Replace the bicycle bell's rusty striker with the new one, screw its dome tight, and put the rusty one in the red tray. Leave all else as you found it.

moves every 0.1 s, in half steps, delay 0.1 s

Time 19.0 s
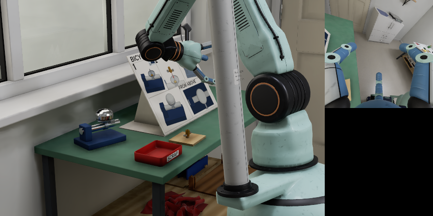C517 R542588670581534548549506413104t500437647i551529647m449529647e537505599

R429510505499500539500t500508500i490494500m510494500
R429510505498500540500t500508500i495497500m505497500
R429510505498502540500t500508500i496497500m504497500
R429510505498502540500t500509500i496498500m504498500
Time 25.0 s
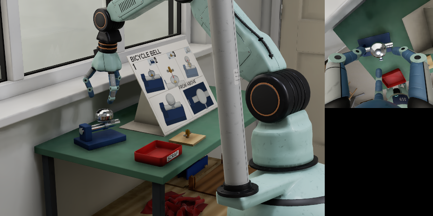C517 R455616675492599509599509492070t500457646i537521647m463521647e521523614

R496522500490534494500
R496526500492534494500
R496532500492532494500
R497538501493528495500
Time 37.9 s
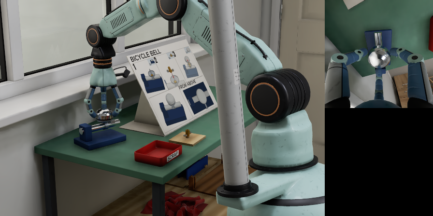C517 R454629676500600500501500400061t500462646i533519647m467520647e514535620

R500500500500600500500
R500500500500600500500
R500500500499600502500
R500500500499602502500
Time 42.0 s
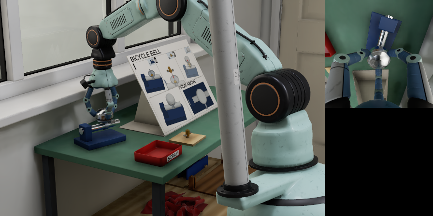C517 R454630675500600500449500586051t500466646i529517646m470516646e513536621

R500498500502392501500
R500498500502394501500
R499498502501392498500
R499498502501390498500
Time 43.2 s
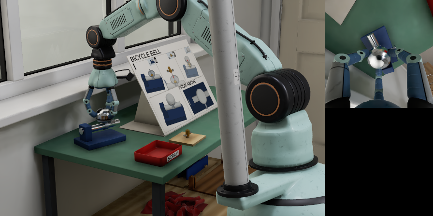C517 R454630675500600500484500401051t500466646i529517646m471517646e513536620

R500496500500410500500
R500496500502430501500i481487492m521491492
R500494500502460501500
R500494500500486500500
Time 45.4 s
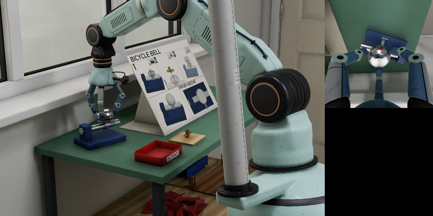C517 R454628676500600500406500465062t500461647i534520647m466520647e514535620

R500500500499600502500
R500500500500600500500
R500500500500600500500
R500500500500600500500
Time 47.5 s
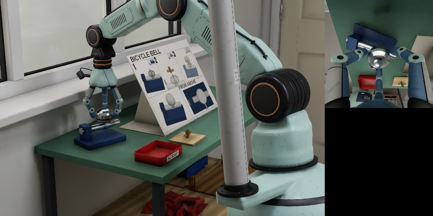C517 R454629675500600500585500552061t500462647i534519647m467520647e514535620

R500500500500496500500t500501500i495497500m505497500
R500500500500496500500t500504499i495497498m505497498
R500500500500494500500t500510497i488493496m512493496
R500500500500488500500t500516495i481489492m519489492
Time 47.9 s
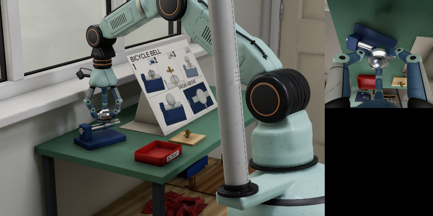C517 R454629675500600500584500554054t500465647i530517647m470517647e514535620

R500500500500468500500t500517495i480488492m520489492
R500500500500446500500t500516495
R500500500500424500500
R500500500500408500500
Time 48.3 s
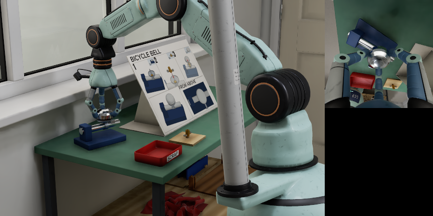C517 R454629675500600500569500572051t500466646i529517646m470517646e513535620

R500500500500400500500
R500500500500400500500
R500500500501398498500
R500500500501400498500
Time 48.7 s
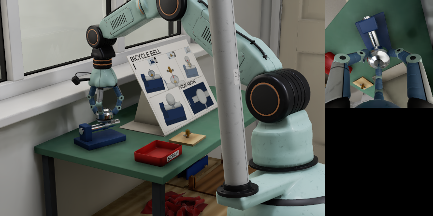C517 R454629675500600500504500600051t500466646i529517646m470517646e513535620

R502500501500398500500
R502500501500398500500
R500500500500398500500
R499500502500398500500
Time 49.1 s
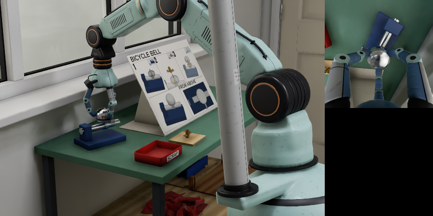C517 R454629675500600500434500576051t500466646i529516646m471517646e513535620

R499500502502400501500
R500500500502400501500
R499498502500398500500
R499498502500398500500
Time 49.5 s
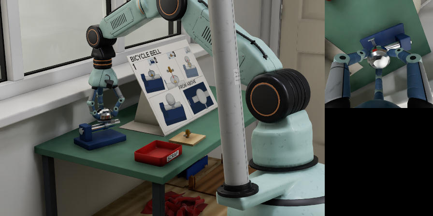C517 R454629675500600500400500510051t500466646i529516646m471517646e514535620

R499500502502400501500
R499500502502398501500
R499498502501398498500
R499500502501400498500
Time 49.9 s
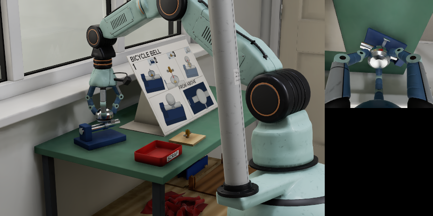C517 R454629675500600500422500438051t500466646i529516646m471517646e514535620

R500500500500398500500
R500498500499398502500
R499498502500400500500
R500498500502402501500
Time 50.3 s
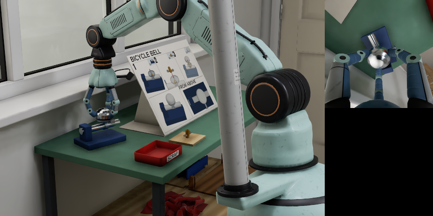C517 R454629675500600499486499401051t500466646i529516646m471517646e513535621

R498496499502416501500
R500496500500434500500
R500498500500462500500
R500500500500488500500
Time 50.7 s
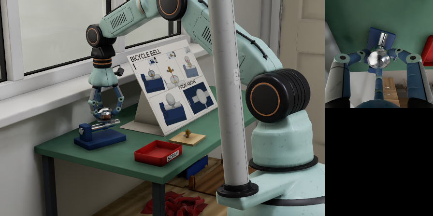C517 R454629675500600500547500412051t500467646i529516646m471517646e514535620

hold
hold
R500490500
R500478500
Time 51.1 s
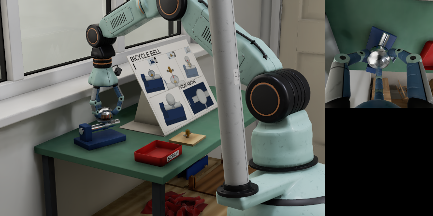C517 R454629675500600500552500415051t500467646i529516646m471517646e514535620

R500460500
R502448496500502500500
R510454482500514500500
R518466468500526500500
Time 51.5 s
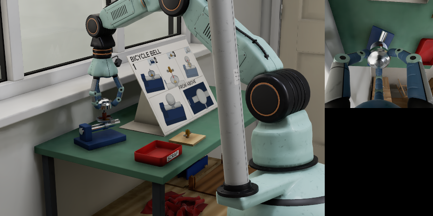C517 R454619675500600500550500414051t500467646i529516646m471517646e515532619

R523488460498532499500
R524506458498534499500
R522516457500536500500
R523514455500536500500
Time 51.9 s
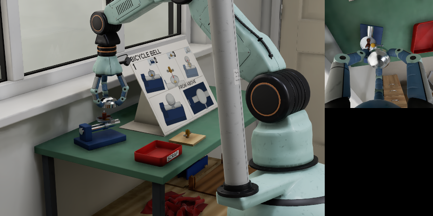C517 R459618666500600500528500404051t500467646i529516646m471517646e519524614

R524514454498536499500
R525514456498536499500
R524516458500536500500
R522518457500536500500
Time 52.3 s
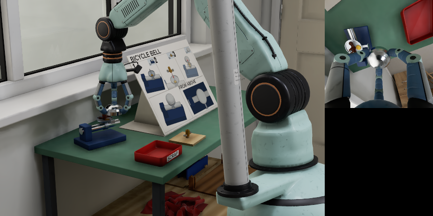C517 R464621657500600500500500400051t500467646i529516646m471517646e523518609

R523524455498534499500
R524534458498534499500
R519552465500530500500
R514572471500524500500
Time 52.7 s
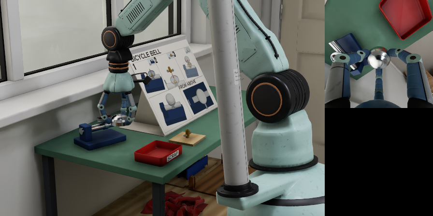C517 R469628647500600500474500403051t500467646i529516646m471517646e525514605

R508584482
R502582494500504500500
R500568500
R500550500
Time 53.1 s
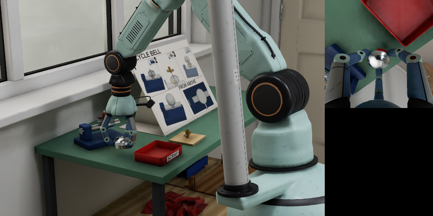C517 R471645644500600500466500406051t500467646i529516646m471517646e520519608

R503530499
R502514501i480490492m519488492
R500504500
hold
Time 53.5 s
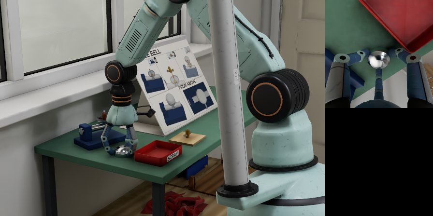C517 R471651644500600500466500406051t500467646i529516646m471517646e517523610

hold
R497500501t500508498i490495497m510494497
Rt500501500i500500501m501500500
R497498501500502500500t500498500i502501500m498501500
R497494501t500496500i503502500m497502500
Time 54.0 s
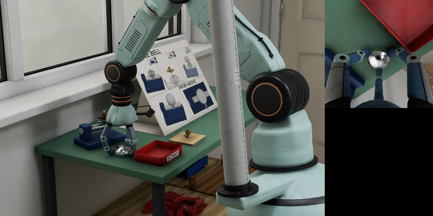C517 R471651644500600500466500406053t500466647i530517647m470518647e517523610

R499484502t500495500i504502500m496502500
R500472500501500503500t500495500i504502500m496502500
R501452498505500504500t500498500m498501500
R501432498504498506500i501501500
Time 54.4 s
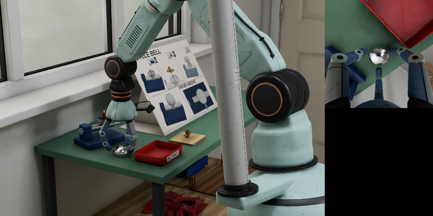C517 R470646645499600501466501406063t500460647i534519647m466520647e519521609

R499418502506498507500
R498414510508500508500
R488418528509500510500
R478430547512500514500
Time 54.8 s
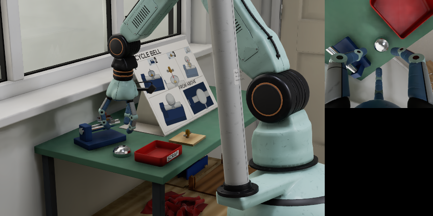C517 R470628646493600506466504406063t500460647i534520647m465520647e527512603

R468450567513500514500
R461466581515500515500
R460478585515500515500
R463482578515500515500
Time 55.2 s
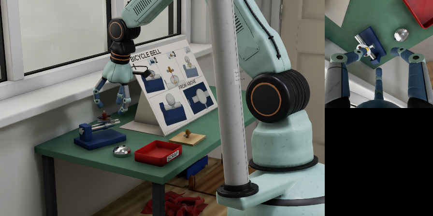C517 R462618661482597516466509407063t500460647i534520647m465520647e530510603

R471488559512500512500
R482494538508500508500
R492496518
hold
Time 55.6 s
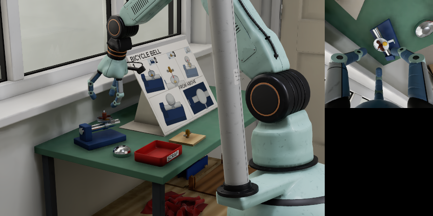C517 R457616673475594523465513407063t500460647i534520647m465520647e528514608

hold
hold
R497504501498500499500t500512500i489494500m510494500
R497508503493500495500
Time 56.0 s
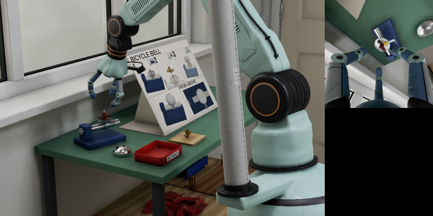C517 R457616673475594523465513407063t500461647i534520647m466520647e528514608

R496512505488500488500t500512500i489494500m511494500
R492518508484500482500t500502500i496497500m505497500
R490524509481502479500t500505499i494496498m506496498
R487526510480502476500t500505500i496497500m504498500
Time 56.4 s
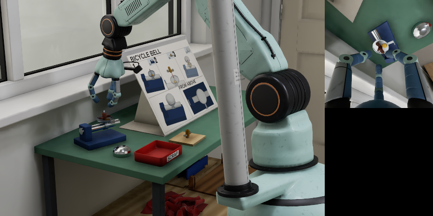C517 R456619674485598514466508406038t500472647i523514647m476514647e524519612

R490530509481500479500t500505499i494497498m505497498
R493534506485500483500t500509497i488493495m512494496
R497532503491500490500t500502499i498499499m502499499
R497526501t500506498i493496497m506496497
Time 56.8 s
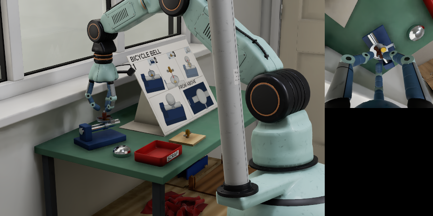C517 R454626675499600501466501406020t500481645i514508644m485509644e515532619

R499518502t500499501i502501501m498501501
R500510500t500504499i495497498m505497498
R500504500t500496502i506504503m495503503
Rt500496502
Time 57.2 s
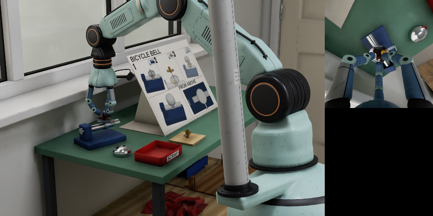C517 R454629675500600500466500406015t500483644i512507643m487508643e514535620

hold
hold
R500500500500502500500t500505500i497498501m503498501
Rt500505500
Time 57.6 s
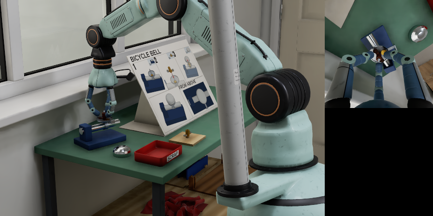C517 R454629675500600500466500406027t500478647i518511646m481511646e514535620

Rt500505500m504498500
Rt500505500i495497500m505497500
Rt500505500i495497500m505497500
R500500500500502500500t500505500i495497500
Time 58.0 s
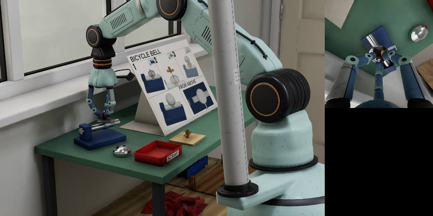C517 R454629675500600500465500406015t500485647i514508647m486508647e514535620

Rt500505500i495497500m505497500
Rt500502499i497498498m503498498
Rt500506497i492495495m508495495
R500500500t500509494i487492491m513493491
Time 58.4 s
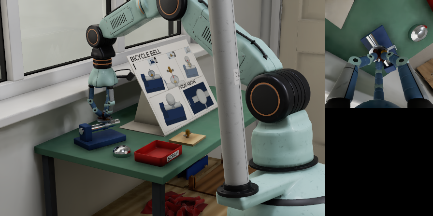C517 R454629675500600500464500407010t500487647i512507648m488507647e514535620

R500492500500502500500t500511494i486492491m514492491
R500480500
R500462500m513493493
R503448499
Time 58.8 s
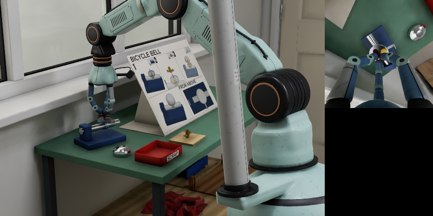C517 R454626675500600500463500407008t500488646i510506646m489506646e514534620

R510442491
R521446481501500503500
R547474461504498506500
R571504441508498508500
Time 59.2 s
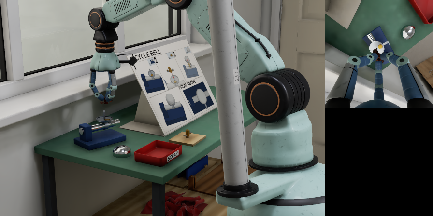C517 R457615673498600502464501407008t500488646i510506646m489506646e518527616

R581518430510500508500
R582522428510500508500
R581524430510498508500
R581524430510498508500
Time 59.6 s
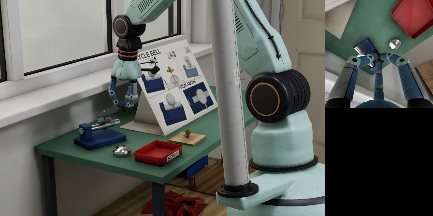C517 R474619658491599509464505407008t500488646i510506646m489506646e532510605

R582522428509498510500m513492492
R582522428507500509500
R579522431508500508500
R572522437508498506500
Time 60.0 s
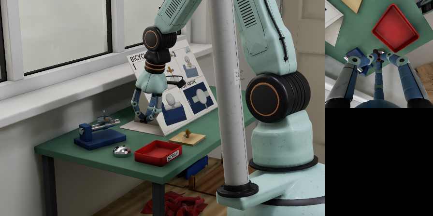C517 R492624643483597516464509407008t500488646i510506646m489506646e544500593

R554516453505498504500
R534510471503500503500
R516506487
hold
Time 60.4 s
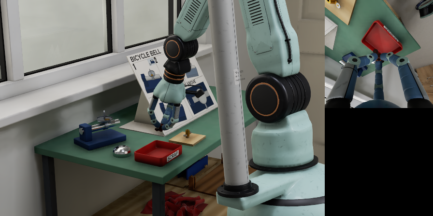C517 R502627634479596520464512407008t500488646i510506646m489506646e552497587

Ri488492493
hold
R500500500498500499500
R497508501
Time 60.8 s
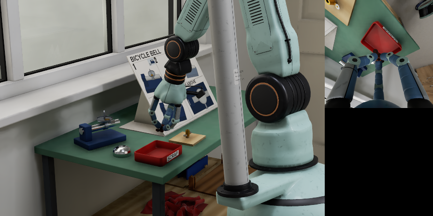C517 R502627634480596520464512407008t500488646i510506646m489506646e552497586

R496520505497500497500
R491538511494500493500
R487554516491500490500
R486564518489500489500
